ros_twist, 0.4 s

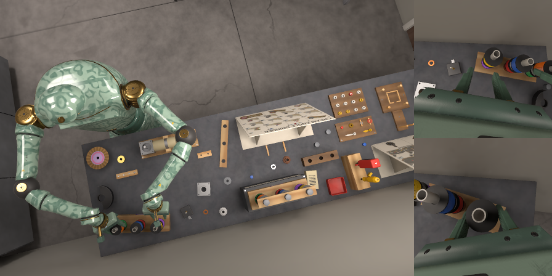R 683 -29 120, 51 18 -84, 33 -94 -1, 57. L 663 206 196, 51 -12 -85, -22 -98 0, 43. Base. Camera 493 471 1405, -12 3 -99, 23 97 1

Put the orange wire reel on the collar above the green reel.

right_twist: {linear: {x: 0.000, y: 0.001, z: -0.005}, angular: {x: -0.01, y: 0.00, z: 0.00}}
right_gripper: {position: 0.074}
left_twist: {linear: {x: 0.000, y: 0.000, z: 0.000}, angular: {x: 0.00, y: 0.00, z: 0.00}}
left_gripper: {position: 0.043}
cmd_vel: {linear: {x: 0.000, y: 0.000}, angular: {z: 0.000}}
